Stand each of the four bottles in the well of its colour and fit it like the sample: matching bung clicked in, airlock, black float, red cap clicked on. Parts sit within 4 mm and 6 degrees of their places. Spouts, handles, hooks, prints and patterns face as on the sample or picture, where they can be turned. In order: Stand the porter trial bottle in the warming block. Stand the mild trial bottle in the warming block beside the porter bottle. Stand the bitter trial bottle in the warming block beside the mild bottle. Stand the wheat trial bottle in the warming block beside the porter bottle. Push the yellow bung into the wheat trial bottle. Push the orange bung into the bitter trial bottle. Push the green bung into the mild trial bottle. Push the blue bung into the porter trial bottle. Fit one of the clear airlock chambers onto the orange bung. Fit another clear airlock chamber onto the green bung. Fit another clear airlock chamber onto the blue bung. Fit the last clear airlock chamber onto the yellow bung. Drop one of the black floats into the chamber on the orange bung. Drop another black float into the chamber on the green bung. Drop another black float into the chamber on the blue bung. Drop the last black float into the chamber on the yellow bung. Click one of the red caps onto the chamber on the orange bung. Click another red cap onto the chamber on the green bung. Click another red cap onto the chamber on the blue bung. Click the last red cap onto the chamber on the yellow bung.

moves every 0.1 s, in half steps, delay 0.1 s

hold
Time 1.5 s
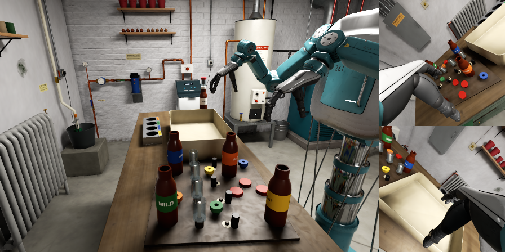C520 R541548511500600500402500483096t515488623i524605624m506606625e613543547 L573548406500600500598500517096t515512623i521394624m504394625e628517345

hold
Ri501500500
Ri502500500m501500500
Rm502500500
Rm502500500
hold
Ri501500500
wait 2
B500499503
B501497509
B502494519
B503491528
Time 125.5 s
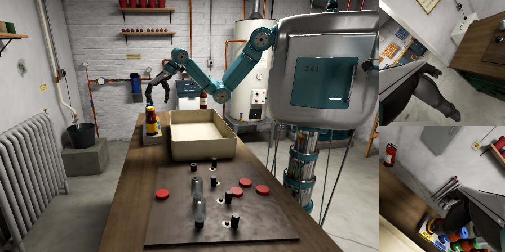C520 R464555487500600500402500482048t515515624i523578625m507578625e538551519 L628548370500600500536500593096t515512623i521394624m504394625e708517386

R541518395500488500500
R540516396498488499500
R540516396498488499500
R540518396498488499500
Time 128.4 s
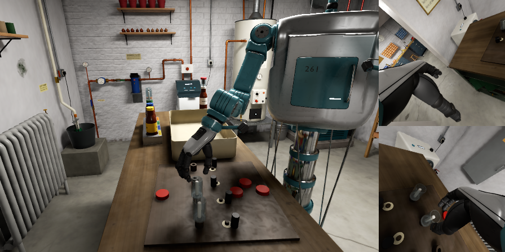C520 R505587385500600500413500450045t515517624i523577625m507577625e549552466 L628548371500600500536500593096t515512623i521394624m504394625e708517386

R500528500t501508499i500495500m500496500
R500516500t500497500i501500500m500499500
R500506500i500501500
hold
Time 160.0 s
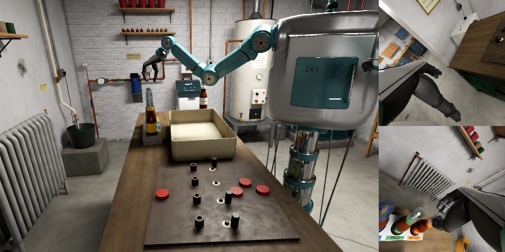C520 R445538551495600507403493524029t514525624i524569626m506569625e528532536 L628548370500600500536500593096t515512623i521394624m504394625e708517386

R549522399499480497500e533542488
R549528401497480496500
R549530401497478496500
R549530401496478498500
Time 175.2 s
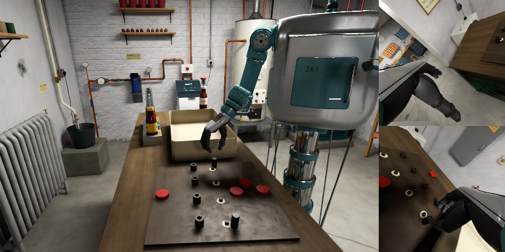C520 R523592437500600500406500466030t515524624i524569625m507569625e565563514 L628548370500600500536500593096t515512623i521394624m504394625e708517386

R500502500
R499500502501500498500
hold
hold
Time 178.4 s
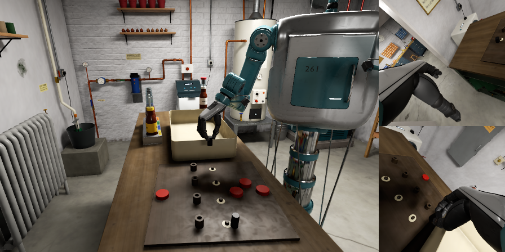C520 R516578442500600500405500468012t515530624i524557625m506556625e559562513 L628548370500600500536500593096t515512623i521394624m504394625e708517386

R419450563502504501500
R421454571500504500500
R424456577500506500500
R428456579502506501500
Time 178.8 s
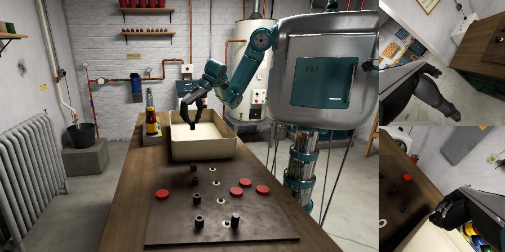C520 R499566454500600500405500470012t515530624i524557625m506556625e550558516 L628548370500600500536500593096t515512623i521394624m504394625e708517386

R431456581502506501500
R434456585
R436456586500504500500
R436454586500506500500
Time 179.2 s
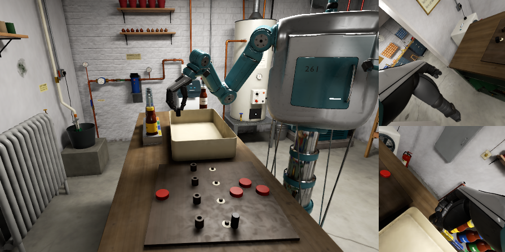C520 R484557471500600500404500474012t515530624i524557625m506556625e544553522 L628548370500600500536500593096t515512623i521394624m504394625e708517386

R437454587502506501500
R439456588502506501500
R439456588
R439456588500504500500
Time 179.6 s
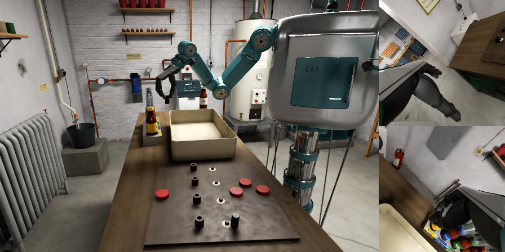C520 R471547489501600500403500477012t515530624i524557625m506556625e537547527 L628548370500600500536500593096t515512623i521394624m504394625e708517386

R439456588500504500500
R438458589502506501500
R437462591
R439476588501504503500
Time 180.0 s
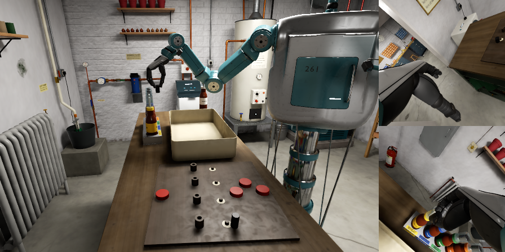C520 R458538508501600500402501480012t515530624i524557625m506556625e530539530 L628548370500600500536500593096t515512623i521394624m504394625e708517386

R441496584501504503500
R456520565
R477538535502502501500e508502511
R493538512
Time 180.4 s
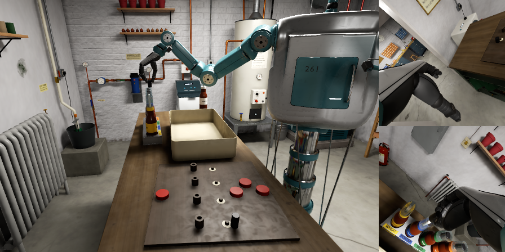C520 R446536525500600499402500482012t515530624i524557625m506556625e525532533 L628548371500600500536500593096t515512623i521394624m504394625e708517386

R499522502
Rt500511497i498494498m500496498
hold
hold
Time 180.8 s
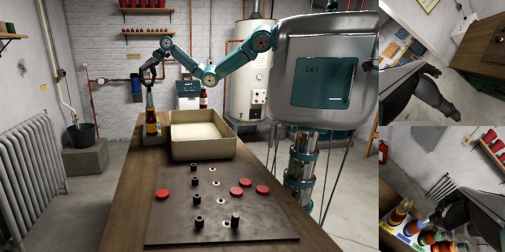C520 R445541526500600500402500482012t515530624i524557625m506556625e527533534 L628548370500600500536500593096t515512623i521394624m504394625e708517386

hold
hold
hold
R499512502497500501500
R498524504494500503500
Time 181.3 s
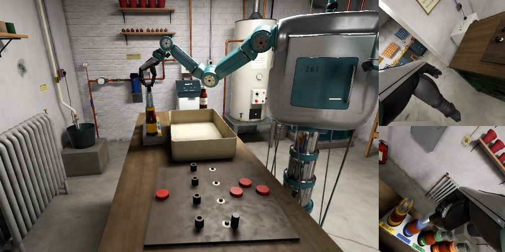C520 R445542526500600500402500483012t514530624i523558626m506556625e527534534 L628548370500600500536500593096t515512623i521394624m504394625e708517386

R498524504
R499518502497500501500
R500514500
R500512500
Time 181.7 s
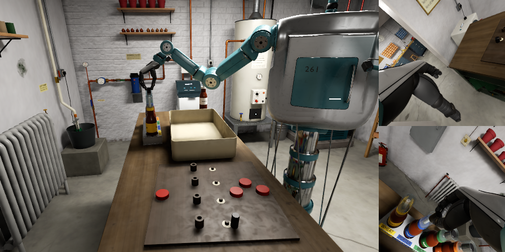C520 R445546526499600497402498483012t514530624i523558626m506556625e529536533 L628548371500600500536500593096t515512623i521394624m504394625e708517386

R500510500
R500510500
hold
hold
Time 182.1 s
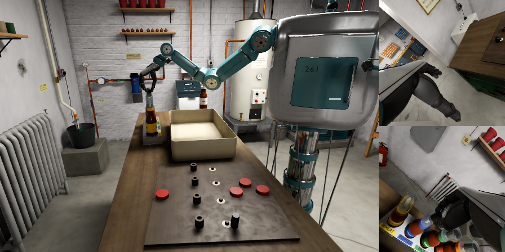C520 R445548526499600497402498483012t514530624i523558626m506556625e530537533 L628548370500600500536500593096t515512623i521394624m504394625e708517386

R500500500
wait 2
R500502500t501505499i500497499m500498499
R500504500t501500500i500499500m500499500
Rt500499500i500501500m500501500
R500500500t500499500i499502500m500502500
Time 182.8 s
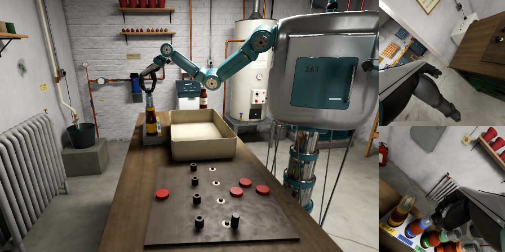C520 R445549526499600497402498483014t515529625i524558626m506556625e530537533 L628548370500600500536500593096t515512623i521394624m504394625e708517386

R500498500t500498500i500503500m500503500
R501492498t500498500i500503500m500503500
R506478489t500493500i500510500m500512500
R511466476500498500500t500495500m500510500
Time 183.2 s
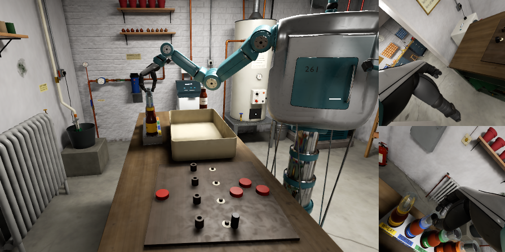C520 R445548526499600497402498483019t515526625i524562626m506560625e530537533 L628548370500600500536500593096t515512623i521394624m504394625e708517386

R524468447500494500500t500498500i500506500
R540482422500490500500t500501500
R548500406500488500500
R549512399500486500500
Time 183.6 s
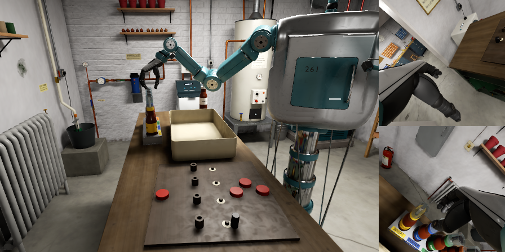C520 R451543514498600497403498478031t515523625i523569626m506569625e530538532 L628548370500600500536500593096t515512623i521394624m504394625e708517386

R550520398500486500500
R549524399501486498500
R551526400499486497500
R551526400498484499500
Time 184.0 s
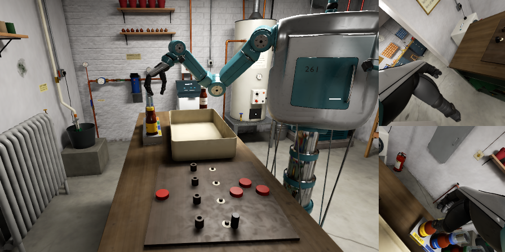C520 R462547493499600498405498468031t515524625i524569626m506569625e534544527 L628548370500600500536500593096t515512623i521394624m504394625e708517386

R549526399498484499500
R549524399500484500500
R549524399500484500500
R549524401500484500500
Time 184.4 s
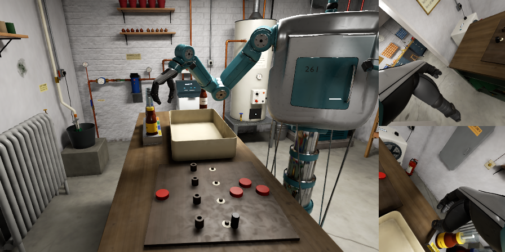C520 R473552472499600498409498458031t515524625i524569626m506569625e536549522 L628548370500600500536500593096t515512623i521394624m504394625e708517386

R550526402499482497500
R551526400498482499500
R549524399500482500500
R549524401500484500500
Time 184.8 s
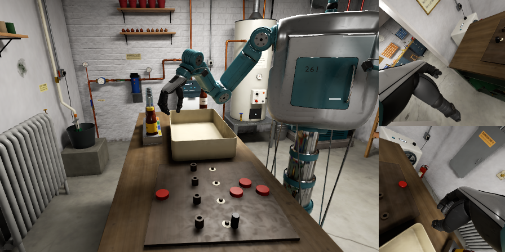C520 R484557451499600498415499447031t515524625i524569626m506569625e536551515 L628548371500600500536500593096t515512623i521394624m504394625e708517386

R549526401500484500500
R549526399500482500500
R549524399498482499500
R550524402498482499500
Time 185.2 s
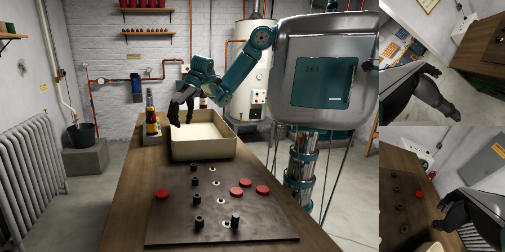C520 R494563430499600499423499437031t515524625i524569626m506569625e536553505 L628548370500600500536500593096t515512623i521394624m504394625e708517386

R550524402500484500500
R551524400500484500500
R549526399500484500500
R549526399500484500500
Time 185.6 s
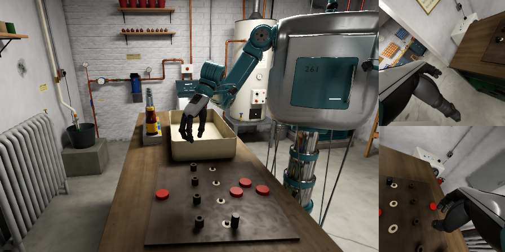C520 R505568409500600499431499428031t515524625i524569626m506569625e537554491 L628548370500600500536500593096t515512623i521394624m504394625e708517386

R550524402500484500500
R550524402498484499500
R549526399498486499500
R551528400500486500500
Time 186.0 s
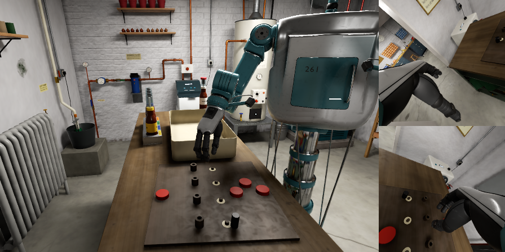C520 R516573388500600500439500421031t515524625i524569626m506569625e541553476 L628548370500600500536500593096t515512623i521394624m504394625e708517386

R549534404500486500500
R547540407498488499500
R542552418498488499500e512472448
R534562432497490501500e499470459
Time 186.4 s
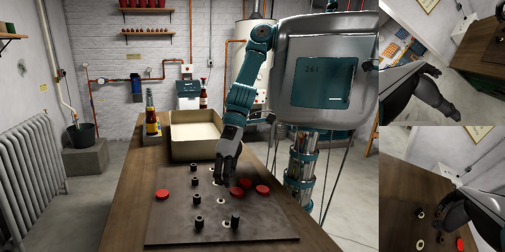C520 R526581368500600501447501415031t515524625i524569626m506569625e548549461 L628548370500600500536500593096t515512623i521394624m504394625e708517386

R516562461e496480478
R506552485e500494491
R501532498
hold
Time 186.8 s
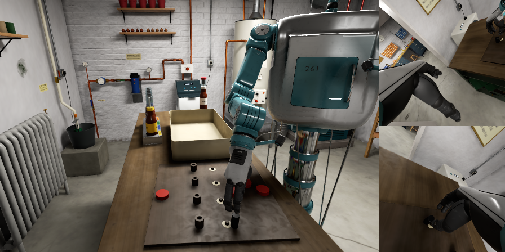C520 R530592361500600500450500413031t515524625i524569626m506569625e548544455 L628548370500600500536500593096t515512623i521394624m504394625e708517386

hold
R499502502
hold
hold
